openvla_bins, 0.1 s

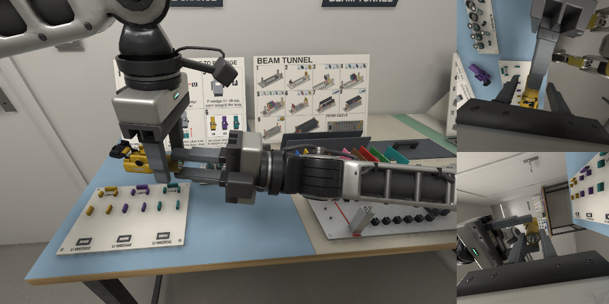R -74 19 308, -99 -8 8, -2 80 60, 27. L -91 13 306, -2 80 59, -12 59 -80, 58. Base. Camera 396, 0 -80 -59

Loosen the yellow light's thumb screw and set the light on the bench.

128 128 128 128 128 128 0 128 128 128 128 128 128 43 128 128 128
